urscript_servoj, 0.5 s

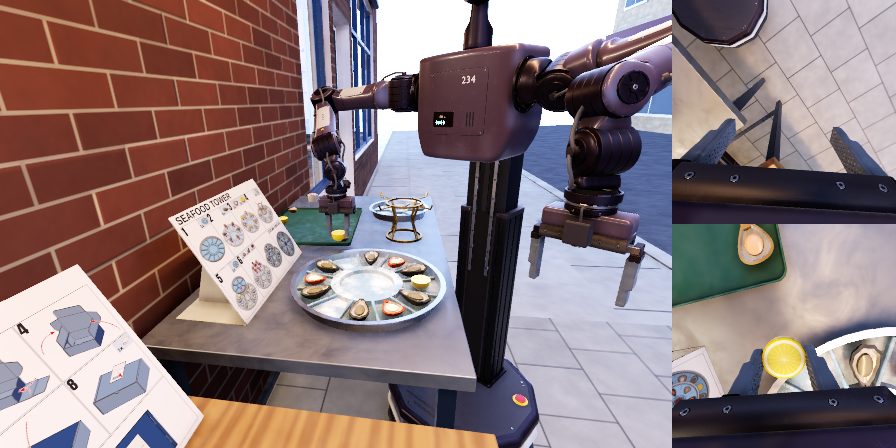R joints 89 76 -122 126 -63 -18 103, 307 -297 85, 0 0 -100, -54 84 0, 46. L joints -28 111 12 117 -66 8 126, 380 389 197, 0 0 -100, 0 100 0, 110. Torso joints 785. Base. Camera 974 535 482, -59 -74 -33, -77 63 -5
servoj([1.5613, 1.3203, -2.1239, 2.2004, -1.1018, -0.3228, 1.8031]) # right
rq_move(148) # right
servoj([-0.4937, 1.9339, 0.2058, 2.0426, -1.1479, 0.1445, 2.2006]) # left
rq_move(0) # left
set_torso([0.785])
set_base([0.000, 0.000, 0.0000])

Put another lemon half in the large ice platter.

servoj([1.5070, 0.9410, -2.0659, 2.0906, -1.0960, -0.2923, 1.9162]) # right
rq_move(155) # right
servoj([-0.4875, 1.9298, 0.2027, 2.0464, -1.1510, 0.1425, 2.2005]) # left
set_base([0.000, 0.000, 0.0002])
